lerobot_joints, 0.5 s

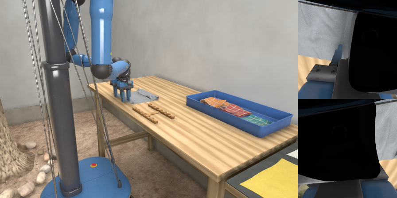R joints -44 -15 106 -1 -89 -48, 270 -37 17, 2 0 -100, 100 4 2, 30. L joints -37 -19 108 -1 -88 -53, 274 76 16, 2 0 -100, -100 0 -2, 32. Torso joints 770. Base. Camera -331 -1233 478, 52 79 -32, 84 -54 1
{"right_j1.pos": -43.9, "right_j2.pos": -15.4, "right_j3.pos": 105.7, "right_j4.pos": -0.7, "right_j5.pos": -89.4, "right_j6.pos": -48.4, "right_grip.pos": 32, "left_j1.pos": -36.6, "left_j2.pos": -18.9, "left_j3.pos": 108.3, "left_j4.pos": -1.0, "left_j5.pos": -88.5, "left_j6.pos": -53.4, "left_grip.pos": 34, "t1.pos": 770.4, "forward.pos": 0.0, "left.pos": 0.0, "turn_left.pos": 0.0}

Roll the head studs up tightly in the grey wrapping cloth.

{"right_j1.pos": -43.8, "right_j2.pos": -15.2, "right_j3.pos": 104.8, "right_j4.pos": -1.1, "right_j5.pos": -88.3, "right_j6.pos": -48.4, "right_grip.pos": 23, "left_j1.pos": -36.9, "left_j2.pos": -18.9, "left_j3.pos": 107.5, "left_j4.pos": -1.6, "left_j5.pos": -86.8, "left_j6.pos": -53.1, "left_grip.pos": 23, "t1.pos": 770.3, "forward.pos": -0.1, "left.pos": 0.0, "turn_left.pos": 0.0}
